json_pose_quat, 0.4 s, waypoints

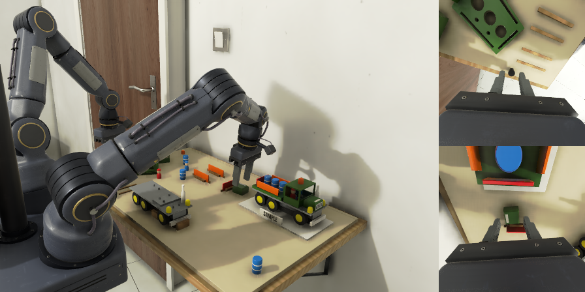R 602 -123 59, -2 14 -99, -99 -13 0, 50. L 370 322 57, 0 0 -100, -97 -26 0, 31. Base. Camera -162 -840 531, 64 69 -33, 74 -67 2
{"right": {"position": [0.602, -0.123, 0.059], "rotation": [0.047, -0.750, 0.657, 0.053], "gripper": 0.050}, "left": {"position": [0.370, 0.322, 0.057], "rotation": [0.000, 0.794, -0.608, 0.000], "gripper": 0.031}, "base": [0.000, 0.000, 0.000]}

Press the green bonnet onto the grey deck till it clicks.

{"right": {"position": [0.602, -0.121, 0.034], "gripper": 0.010}}
